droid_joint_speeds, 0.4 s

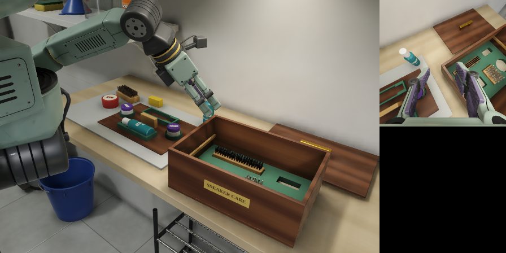R joints -69 87 58 139 90 85 -40, 628 -55 153, 50 -30 -81, -50 -86 1, 58. Torso joints 600. Base. Camera 72 -437 462, 69 53 -49, 62 -79 3

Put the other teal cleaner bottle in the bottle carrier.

[-0.51, -0.95, -0.02, -0.43, -0.25, -0.33, 1.93, 0.52, 0.003, 0.000, 0.000, 0.000]
